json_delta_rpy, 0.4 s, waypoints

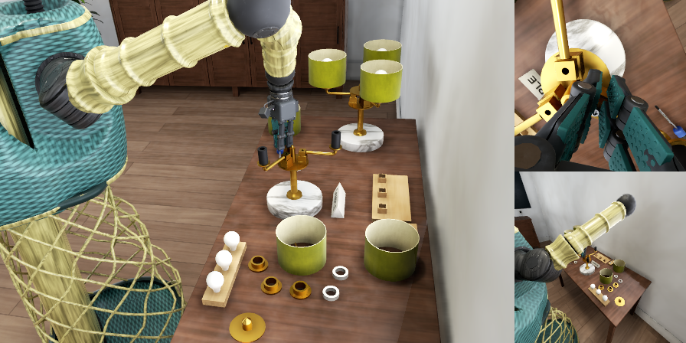R 613 -236 222, 0 0 -100, 0 100 0, 10. Base. Camera 0 -1370 937, 35 77 -53, 89 -46 -7

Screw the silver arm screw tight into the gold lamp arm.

{"arm": {"position": {"x": 4.1, "y": 10.5, "z": -0.2}, "rotation": {"roll": -0.3, "pitch": 0.1, "yaw": -36.4}, "grip": 0.00}, "base": {"forward": 0.1, "left": 0.0, "turn_left": 0.0}}
